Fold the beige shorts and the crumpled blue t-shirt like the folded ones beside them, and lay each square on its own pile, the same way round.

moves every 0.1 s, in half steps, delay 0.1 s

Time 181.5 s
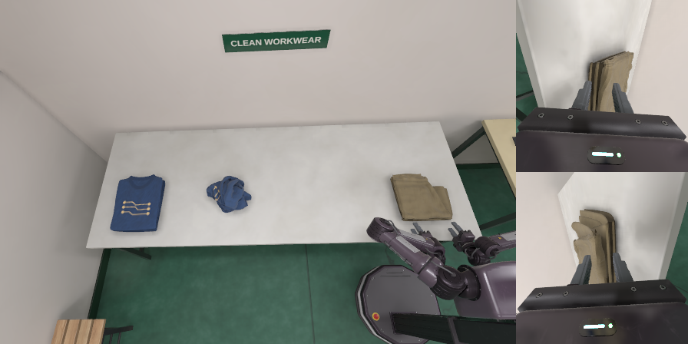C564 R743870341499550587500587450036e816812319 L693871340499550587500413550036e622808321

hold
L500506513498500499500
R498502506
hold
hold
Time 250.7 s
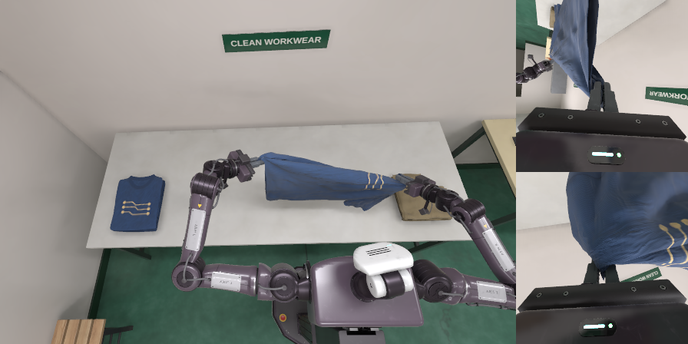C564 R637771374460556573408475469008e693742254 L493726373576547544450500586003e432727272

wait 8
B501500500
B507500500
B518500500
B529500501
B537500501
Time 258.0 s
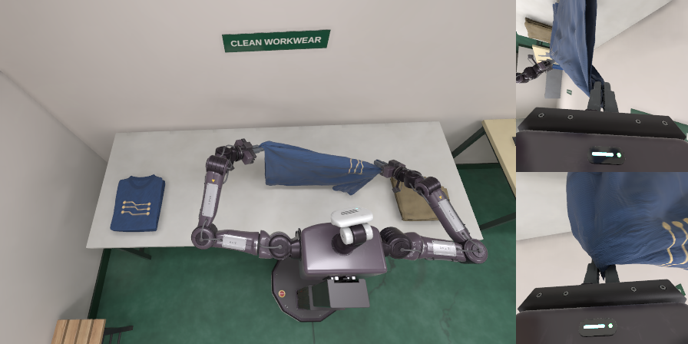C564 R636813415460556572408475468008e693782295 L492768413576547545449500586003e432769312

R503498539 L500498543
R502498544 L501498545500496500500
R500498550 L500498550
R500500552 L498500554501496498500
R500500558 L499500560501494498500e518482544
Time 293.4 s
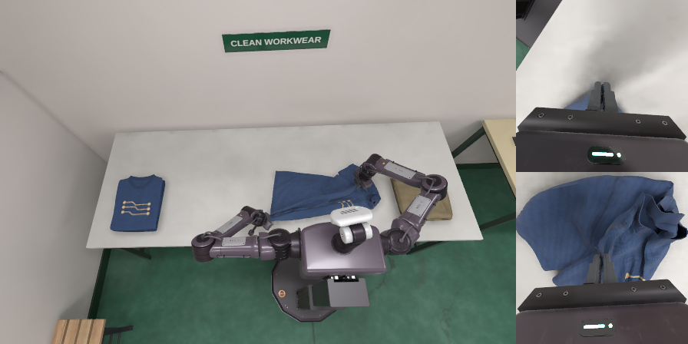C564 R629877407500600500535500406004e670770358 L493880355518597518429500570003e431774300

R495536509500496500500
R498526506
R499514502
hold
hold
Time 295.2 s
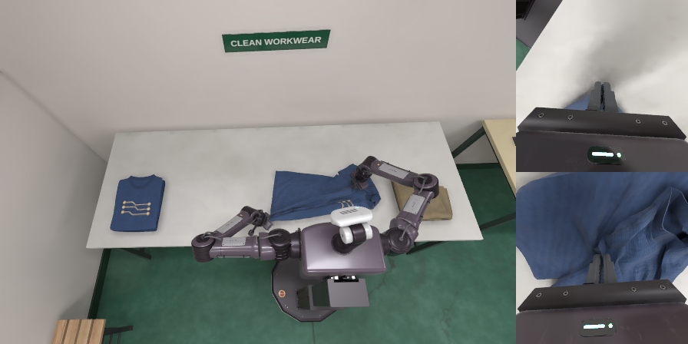C564 R628886409500600500538500407004e666775361 L493880355518597518429500570003e431774300

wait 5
R500500497500500500491
hold
hold
R501500498
hold
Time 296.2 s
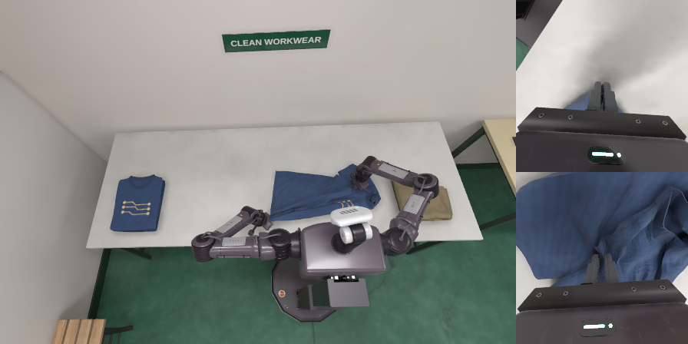C564 R627886409500600500538500407008e666775361 L493880355518597518429500570003e431774300

hold
R501500498
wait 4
R504496493502502501500 L500494506500502500500
R505490485 L500488513502506501500
R504482480502504504500 L500484521502512501500
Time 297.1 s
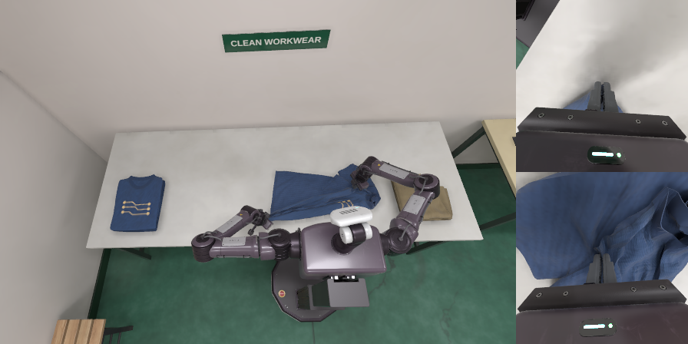C564 R628885408500600500537500407003e667774361 L493879356518597518430500571003e431774300

R507474477500508506500 L501480527502514501500
R509468471502510507500 L500474534502516501500
R510462467502510507500 L499468538503520503500
R511456462501512508500 L499462544504524501500
R513450461502514510500 L500458550504526501500
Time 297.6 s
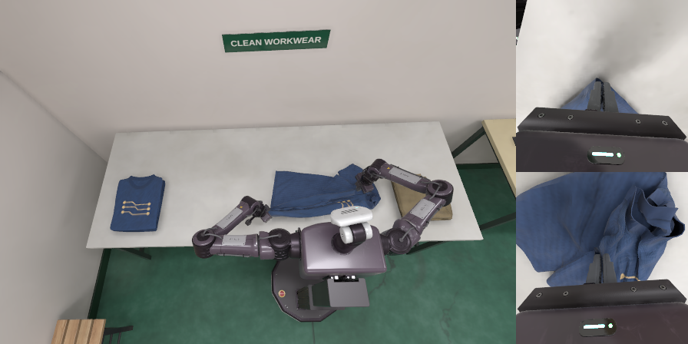C564 R630877401494600502529504404003e676772352 L493872366520596517443497582003e431775304

R514442459502516510500 L498452551503530503500
R514436459501516511500 L498446551505534504500
R513434461502516513500 L498442548505534504500
R512432465502518513500 L497442540503532503500
R510432469501518511500 L497440531503532503500
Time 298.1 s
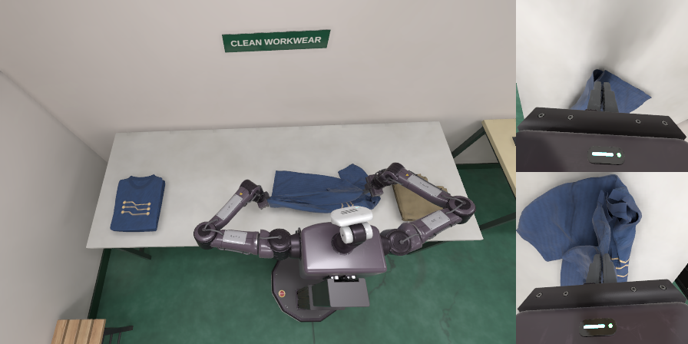C564 R634860390484599506513509401003e688769333 L492858380522596514470493595003e432776312

R508432475501518511500 L496438526504532501500
R506430484502516513500 L497436516506530500500
R505428491504512514500 L498434506505522497500
R504424495504508517500 L497432500506510490500
R503422497507506519500 L498428499507502482500
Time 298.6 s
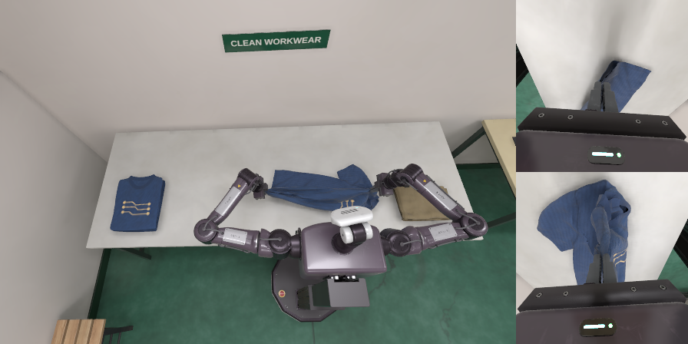C564 R636840386473596512498512401003e693770316 L492840385527595512495489599003e433774316

R500420497507504519500 L500424497508498481500
R500420497507504519500 L500420497508496481500
R501420498507504519500 L498418499507496480500
R501418498507504519500 L498416499507496480500
R500416500507504519500 L498414499507496480500
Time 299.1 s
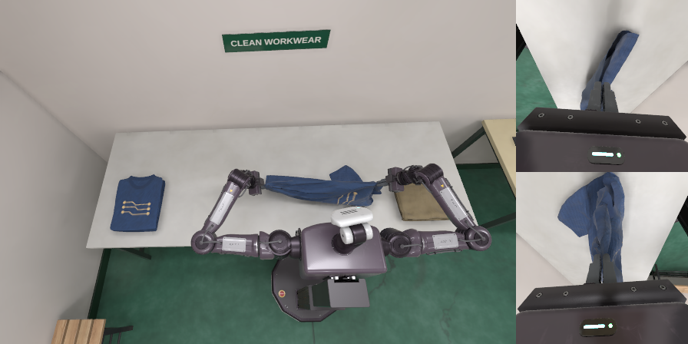C564 R636818386457588520491518402003e694773306 L491818385544588520489483598003e431772306

R500416500507504519500 L500414497507496480500
R500416500507504519500 L500414497508498481500
R500414500509504521500 L498414499507498482500
R500416497507504519500 L498416499506496481500
R501416498506504518500e500490494 L500416497507496480500
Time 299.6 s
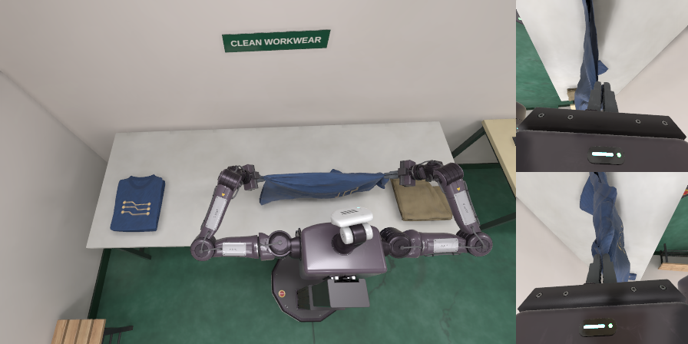C564 R636795386442577528483522404003e694774302 L491794385558577528482479596003e431771301

R498418499506504518500e500482497 L500416497507496482500e500502506
R500420497506504518500e498486499 L498418499506494484500
R501424498504504517500e498492506 L498422499505494485500
R501426498504504514500e501492511 L500430497505496485500
R501442498502504513500e498492506 L501442498503498487500
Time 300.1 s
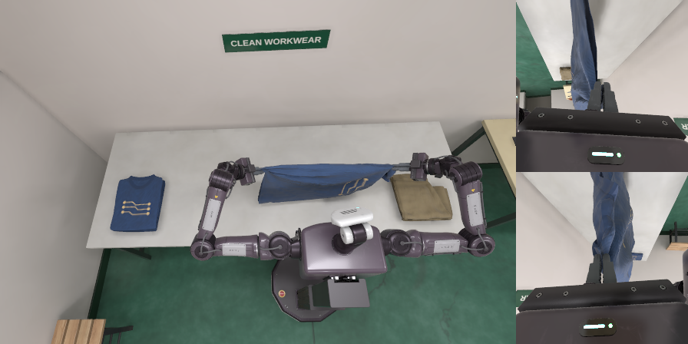C564 R636773386432565534476523406003e694770302 L491772385568565534474477594003e431770302

R500456497502502510500e500490500 L498456499502498491500e501498508
R500462497503502508500e498492499 L498466499501498493500e501500508
R500466497502502507500e497496503 L498468496502498494500e500500506
R503466497503502505500e497496503 L498468496502498494500e500500506
R501468498502502507500e499496502 L500466497501498493500e501502508
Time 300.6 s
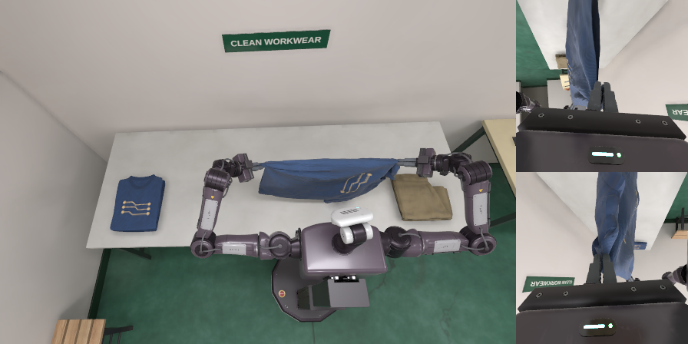C564 R636762386428559536472523407003e694768303 L491761385572559537471477593003e431769304

R501462498503504508500e498492496 L500462497502498491500e501502511
R501456498503504508500 L498456499504498493500
R500452497502502510500e492466472 L500454497502496491500e501504511
R500452497501502508500e494448452 L500452497502496491500e501502511
R498446496502502510500e492454464 L498448496502498491500e500494513
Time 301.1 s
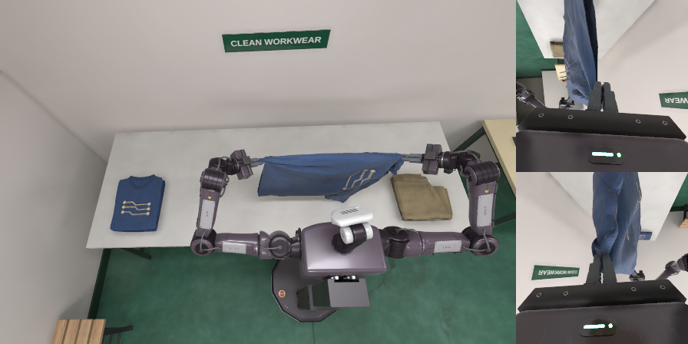C564 R637751386424552539468522408003e694765302 L491750385575552540466478592003e431768305

R500450494505504510500e495478485 L495452496502498491500e501488511
R501460498503504508500e500490497 L497460497502498494500e499494510
R503470500502502507500 L500470500501498496500
R503478500500502506500 L501476498501498496500e499498507
R503486497 L500486497e515428376
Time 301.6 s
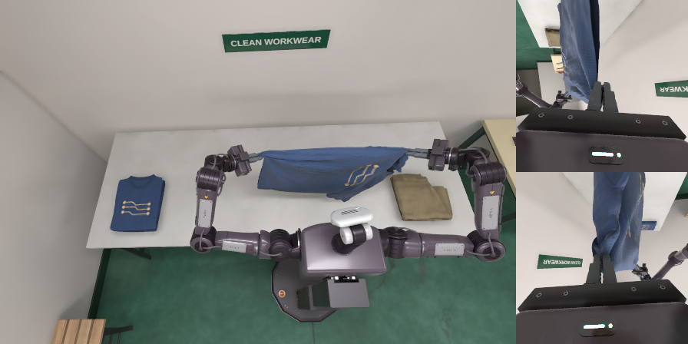C564 R636740386422546542464522409003e692758296 L491739385578546542463479591003e432765308

L498494496e514428373
Le514426373
R500500497 Le514426373
Le514426373
Le514426373
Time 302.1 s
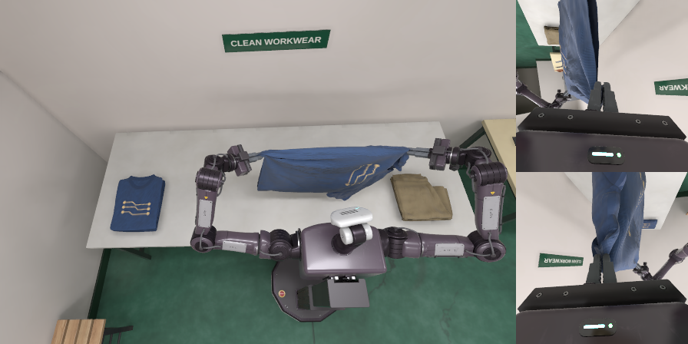C564 R636739386422546542464521409003e692758296 L491739385578545543463479590003e432765308

Le514426373
Le502492494
hold
hold
hold
